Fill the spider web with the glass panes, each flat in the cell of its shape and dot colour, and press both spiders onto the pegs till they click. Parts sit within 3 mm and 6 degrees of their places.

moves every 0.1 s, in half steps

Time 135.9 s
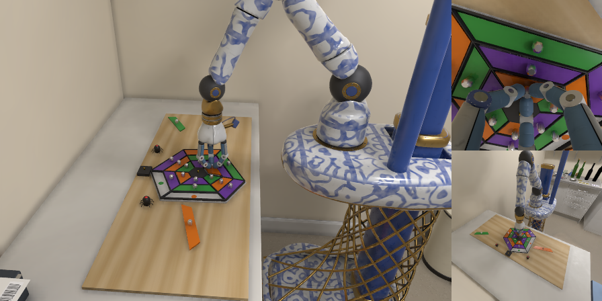C531 R495659494499600501512501401008t500488646i511506646m490505646e538527502

R499512502
Rm511495494
hold
R500500500
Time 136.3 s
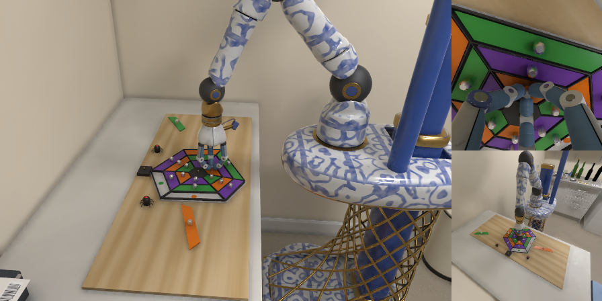C531 R495660494499600501512501401008t500488646i511506646m490506646e537527502

hold
Rt500506498i491496496m509496496
Rt500502499i497499499m503499499
R500502500t500499500i501500500m499500500
Rt500499500i501501500m499501500
Rt500498500i502501500m498501500
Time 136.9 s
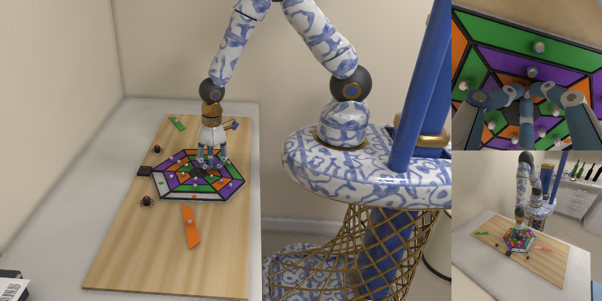C531 R495660494499600501512501401011t500487646i512507647m488506647e537528502

R500498500t500498500m498501500
R500494500t500494500i505503500m495503500
R500488500t500490500i508505500m491505500
R502482501
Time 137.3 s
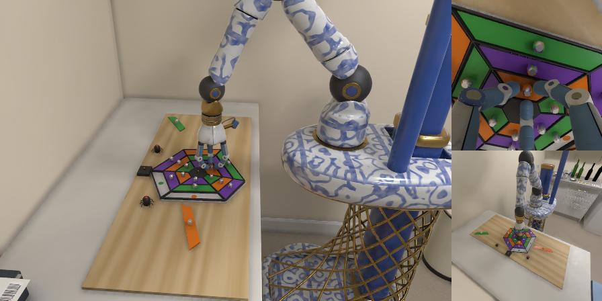C531 R495658494499600501512501401025t500479646i517510647m483510647e538527502

R498472509
R492464519
R479468548m499501500
R467476576
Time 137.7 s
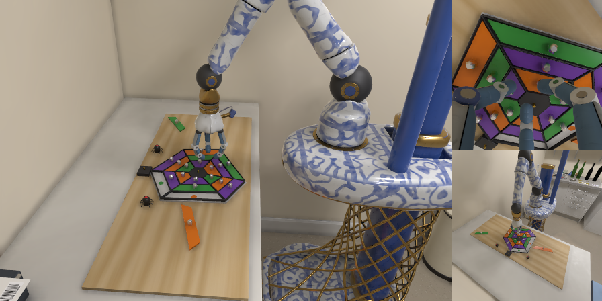C531 R491651502498600501512501401032t500476646i521512647m479512647e542524506

R458488597e496514543
R453496606
R453500609
R455500610
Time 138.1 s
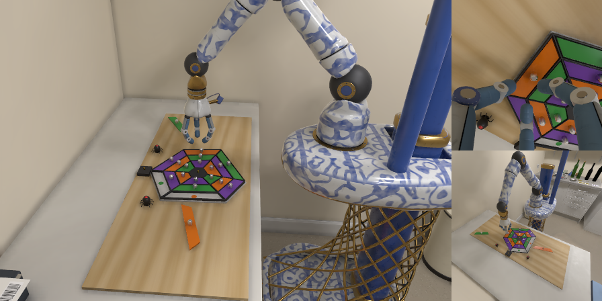C531 R482650525499600500512500401032t500476646i521512647m479512647e540529517

R452500610
R452500610
R453502609500500500500
R452504610
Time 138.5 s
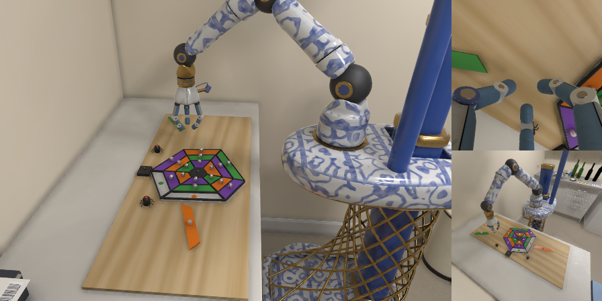C531 R471651549500600500512500401032t500476646i521512647m479512647e536540529

R452508610
R452508607
R456510598
R462510585
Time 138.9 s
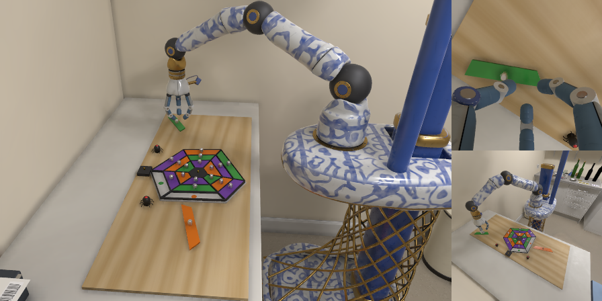C531 R462653572500600499512499401032t500476646i521512647m479512647e530557539

R473508555
R486506527
R492502509
hold
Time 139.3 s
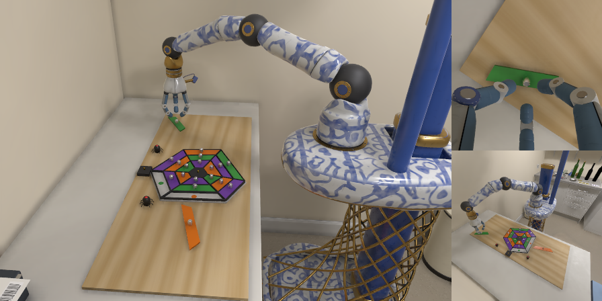C531 R459653578499600500512500401032t500476646i521512647m479512647e528567541

hold
hold
R500512500t500504500i495497500m505497500
R499524502
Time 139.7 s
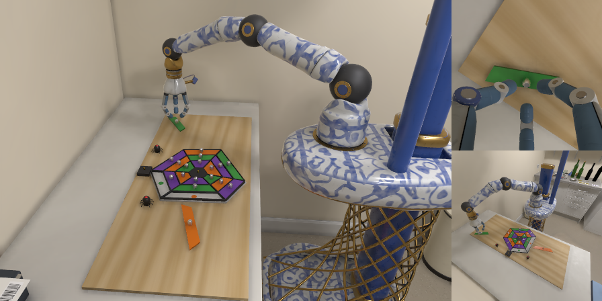C531 R459655578499600500512500401029t500478646i519511647m480511647e528567541

R499530502t500504501i495497500
R500528500t500504501i495497500m505497500
R500520500t500505500i495497500m505497500
R500512500t500506500i495497500m505497500
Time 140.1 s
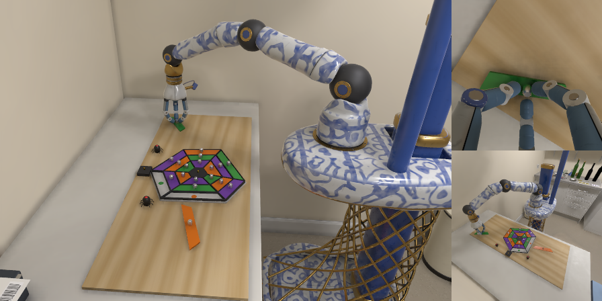C531 R459661579499600500512500401016t500483647i513508647m486508647e527571542

Rt500506500i495497500m505497500
Rt500505500i495497500m505497500
Rm505497500
Rt500503498i496497497m504498497
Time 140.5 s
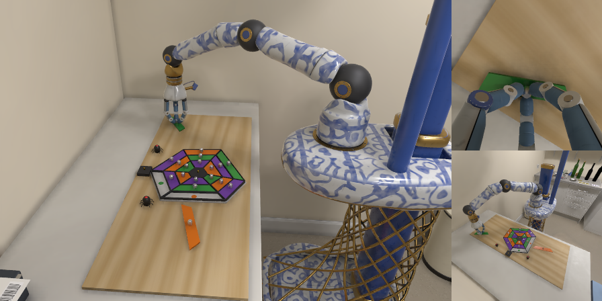C531 R459661578499600500512500401009t500487648i511506648m489506648e527571542

Rt500507496i491495494m508496494
R502490501t500510495i487493492m512494492
R501478498
R500464490i488493493m511494494
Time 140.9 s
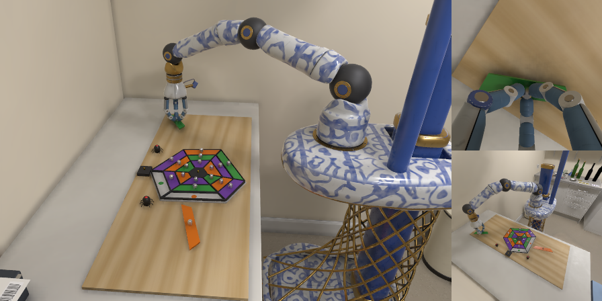C531 R459658578499600500512501401008t500488647i510506647m490506646e527569542

R499458476
R501462442500502500500
R500472408
R499482383500504500500
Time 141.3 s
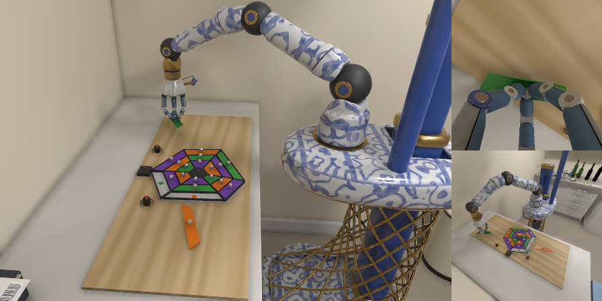C531 R458651563498600501511501401008t500488647i510506647m490506646e529557536

R498494372
R499498365498504499500
R499498365498504499500
R499500368498504499500
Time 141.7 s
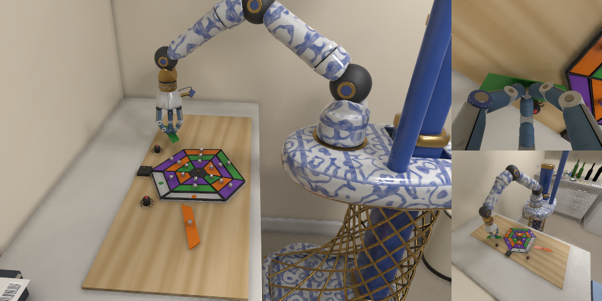C531 R458650533499600501508501400008t500488647i510506647m490506646e528546523

R499500368500504500500
R499500368500504500500
R499502368498504499500
R497506367498504499500
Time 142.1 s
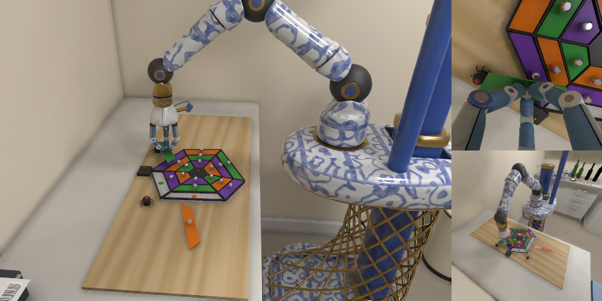C531 R458651504499600501505501400008t500488647i510506647m490506646e525542509

R497508367500504500500
R498508378500504500500
R501508398498504499500
R498506432
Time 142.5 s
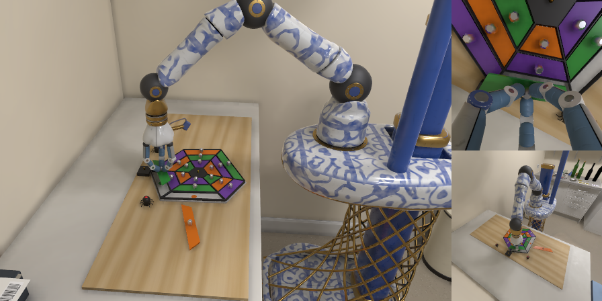C531 R457653479500600501502501400008t500488647i510506647m490506646e522543495

R499504466
R500500487499500502500
hold
hold
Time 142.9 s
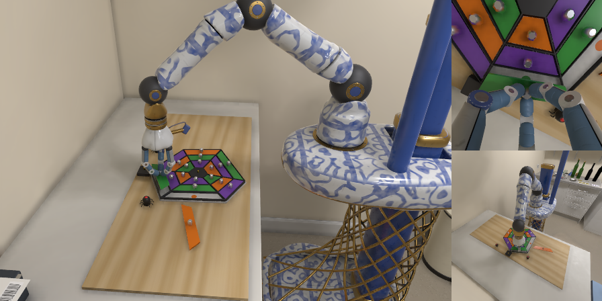C531 R457653476499600501502501400008t500488647i510506647m490506646e522543493

hold
R499510502501500498500
R499522502501500496500
R499524502
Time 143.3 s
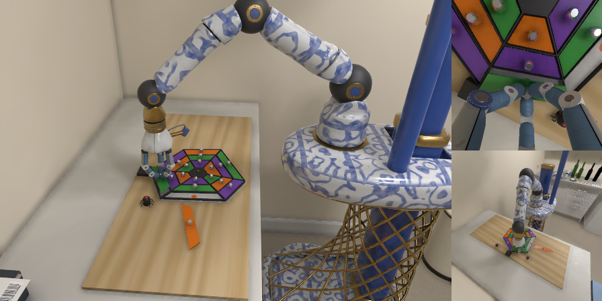C531 R457656476501600501502501400008t500488647i510506647m490506646e521545493

R500522503
R499518502
R500514500
hold
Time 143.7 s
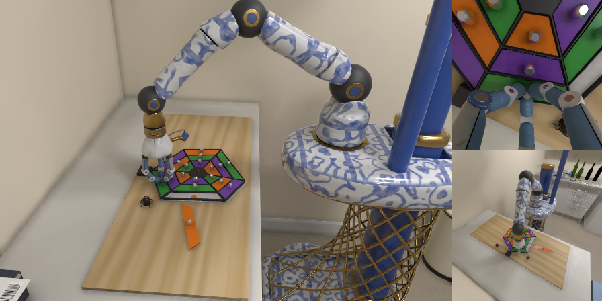C531 R457660477501600501502501400007t500488647i510506647m490506646e519548493

hold
hold
hold
R500502500t500504498i494496497m506497498
